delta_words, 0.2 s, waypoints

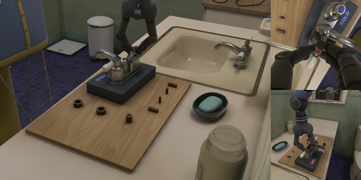R 10 416 950, -7 100 4, -99 -7 15, 6, tips 0 -14 175, 15 11 177, -15 18 178. Camera 543, 1 52 86, 100 -3 0

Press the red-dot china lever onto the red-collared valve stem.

R up 2 tipaway 0 open 2t500498500i500502500m500502500
